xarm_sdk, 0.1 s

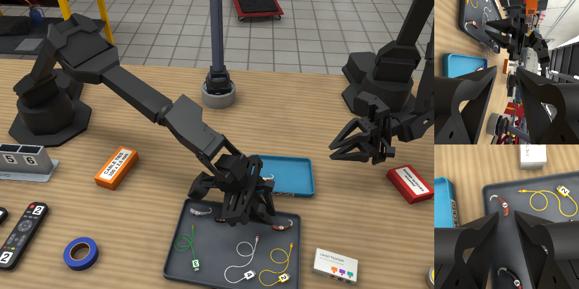R 448 60 43, 20 53 -82, 93 -36 0, 21. L 362 202 132, 17 -95 -24, -3 -25 97, 26. Camera 826 -71 633, -71 6 -71, 9 100 -1
right.set_servo_cartesian([447.7, 59.9, 42.6, -180.0, -34.8, 69.0])
right.set_gripper_position(268)
left.set_servo_cartesian([361.8, 202.2, 132.2, 104.2, -3.9, 9.0])
left.set_gripper_position(338)

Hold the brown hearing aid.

right.set_servo_cartesian([448.5, 60.7, 41.2, -180.0, -34.8, 69.0])
left.set_gripper_position(336)
